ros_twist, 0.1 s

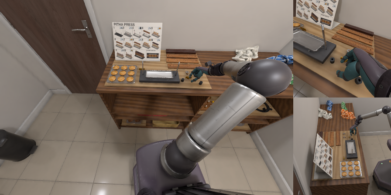R 537 -290 59, 5 45 -89, 99 -10 0, 17, tips 15 25 124, 16 69 126, 6 44 74, -10 40 67, -21 39 60. Base. Camera 15 138 600, 60 -10 -80, -17 -98 0

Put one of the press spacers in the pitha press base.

twist: {linear: {x: 0.071, y: 0.103, z: 0.017}, angular: {x: 0.01, y: 0.00, z: -1.01}}
gripper: {position: 0.017}
thumb: {thumb_x: 0.000, thumb_y: 0.000, thumb_z: 0.000}
index: {index_x: 0.000, index_y: 0.000, index_z: 0.000}
middle: {middle_x: 0.000, middle_y: 0.000, middle_z: 0.000}
ring: {ring_x: 0.000, ring_y: 0.000, ring_z: 0.000}
little: {little_x: 0.000, little_y: 0.000, little_z: 0.000}
cmd_vel: {linear: {x: 0.000, y: 0.000}, angular: {z: 0.00}}
